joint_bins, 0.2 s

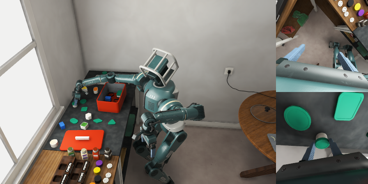R joints 83 46 -101 28 -73 58 -14, 626 -556 43, 35 -4 -93, 11 99 0, 46. L joints 6 129 4 91 129 -98 4, 345 468 368, 0 0 -100, 0 -100 0, 110. Torso joints 349. Base. Camera 706 1232 1351, -31 -75 -58, -92 39 -2

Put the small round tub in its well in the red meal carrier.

145 144 129 153 124 141 115 84 129 128 127 128 128 128 128 255 128 128 128 128
